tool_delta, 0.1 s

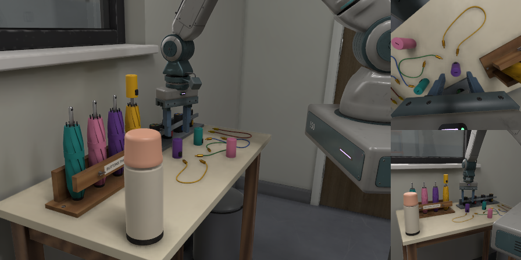R -45 280 931, 0 100 1, -78 0 -63, 52. Base. Camera 1062, 1 29 96, 100 -2 0

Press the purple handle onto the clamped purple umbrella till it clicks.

R501500522500500498500 B500500500
